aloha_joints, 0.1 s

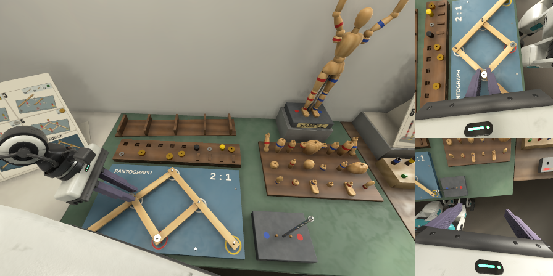R joints 101 85 -70 132 -67 112 -128, 280 -342 300, 0 0 -100, 0 -100 0, 128. L joints 31 103 -64 135 -85 39 -46, 274 289 83, 13 -42 -90, -95 -31 0, 16. Torso joints 340. Base. Head 16 50. Camera 144 22 565, 62 18 -76, 28 -96 0
[0.538, 1.792, -1.122, 2.364, -1.483, 0.679, -0.806, 0.13, 1.760, 1.477, -1.219, 2.304, -1.176, 1.950, -2.234, 1.00, 0.340, 0.000, 0.000, 0.000, 0.281, 0.868]

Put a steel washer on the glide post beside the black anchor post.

[0.535, 1.789, -1.124, 2.363, -1.489, 0.677, -0.805, 0.00, 1.760, 1.477, -1.219, 2.304, -1.176, 1.950, -2.234, 1.00, 0.340, 0.000, 0.000, 0.000, 0.281, 0.868]
